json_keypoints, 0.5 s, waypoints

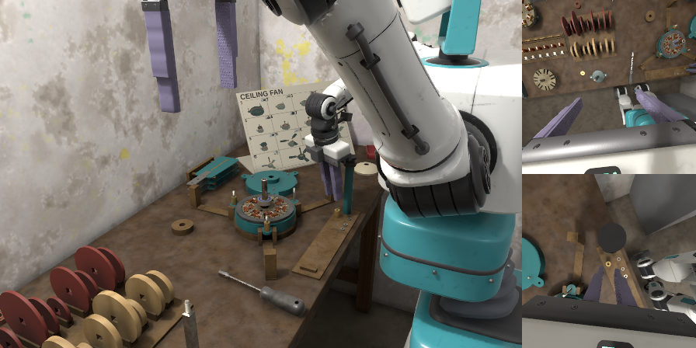R 339 -286 90, -10 -18 -98, -85 52 -1, 25. L 362 251 493, 0 0 -100, 0 -100 0, 128. Base. Camera 18 726 626, 43 -80 -41, -89 -46 -3
{"right": {"points": [351.1, -264.0, 207.5, 357.9, -297.4, 90.3, 319.6, -274.1, 90.0]}, "left": {"points": [361.8, 250.9, 612.6, 361.8, 176.8, 492.6, 361.8, 324.8, 492.5]}, "base": [0.0, 0.0, 0.000]}

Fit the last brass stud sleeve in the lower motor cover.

{"right": {"points": [343.1, -267.9, 185.3, 349.3, -302.3, 68.3, 310.5, -279.9, 68.2]}, "left": {"points": [361.6, 251.6, 612.3, 361.6, 177.6, 492.3, 361.6, 325.6, 492.3]}, "base": [-0.2, 0.0, 0.000]}
